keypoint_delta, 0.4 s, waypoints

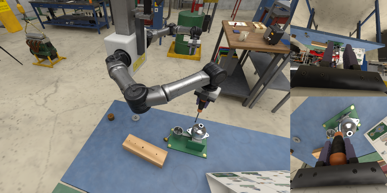R 275 490 464, 1 100 1, 79 0 -62, 29. L 387 530 1084, -15 82 -56, 97 1 -25, 26. Base. Camera 787, -2 69 73, 100 2 0

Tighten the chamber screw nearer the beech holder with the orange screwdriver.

R478501493517499469481499528 L500500500500500500500500500
